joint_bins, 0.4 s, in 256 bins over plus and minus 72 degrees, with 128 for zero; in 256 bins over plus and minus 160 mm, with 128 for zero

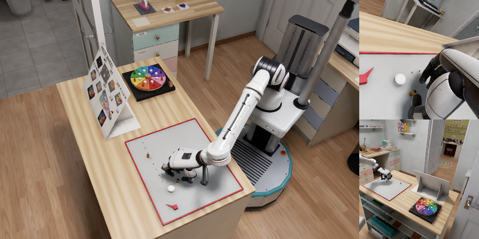R joints -8 43 74 -67 74 79, 780 -40 35, 2 -6 -100, 34 -94 7, 17, tips 24 39 154, 24 93 156, 9 62 105, -14 57 93, -30 55 85. Torso joints 464. Base. Camera 1360 394 1267, -52 -40 -75, -65 75 5

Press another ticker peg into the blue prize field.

128 128 128 128 127 129 29 128 130 128 128 126 128 128 128 128 128 128 128 128 128 128 128 128 128 128
